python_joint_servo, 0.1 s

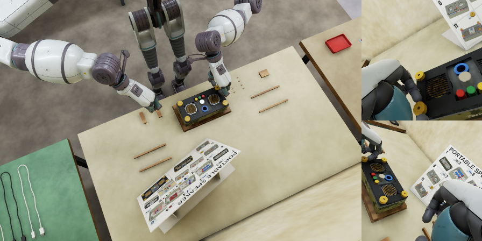R joints 43 79 -54 139 54 -54 31, 439 -238 193, -1 0 -100, 83 55 0, 15, tips 24 34 133, 26 83 135, 9 55 92. L joints 19 31 -44 134 -4 -102 63, 453 102 75, 2 2 -100, -97 -25 -2, 13, tips 26 -34 133, 27 -81 135, 9 -55 90. Torso joints 568. Base. Camera 861 -262 1185, -29 12 -95, 41 91 -1
right.servo_j([0.757, 1.371, -0.934, 2.433, 0.937, -0.938, 0.544])
right.gripper.move(0.015)
right.move_thumb(0.024, 0.034, 0.133)
right.move_index(0.026, 0.083, 0.135)
right.move_middle(0.009, 0.055, 0.092)
left.servo_j([0.323, 0.550, -0.771, 2.337, -0.066, -1.775, 1.091])
left.gripper.move(0.013)
left.move_thumb(0.026, -0.034, 0.133)
left.move_index(0.027, -0.081, 0.135)
left.move_middle(0.009, -0.055, 0.090)
torso.move(0.568)
base.move(0.000, 0.000, 0.000)

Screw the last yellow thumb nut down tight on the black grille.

right.gripper.move(0.014)
right.move_thumb(0.024, 0.033, 0.133)
left.servo_j([0.323, 0.550, -0.771, 2.337, -0.065, -1.774, 1.091])
left.gripper.move(0.000)
left.move_thumb(0.027, -0.040, 0.132)
left.move_index(0.027, -0.074, 0.134)
